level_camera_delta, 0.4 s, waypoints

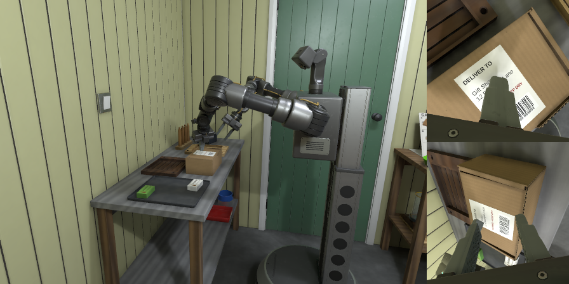R 48 352 1483, -59 79 -17, 80 60 1, 44. L -66 405 1414, -11 90 43, 90 -10 43, 0. Base. Camera 522, 0 25 97, 100 0 0

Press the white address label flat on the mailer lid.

R516470560505492481508 L518517495500500499501 B500500500
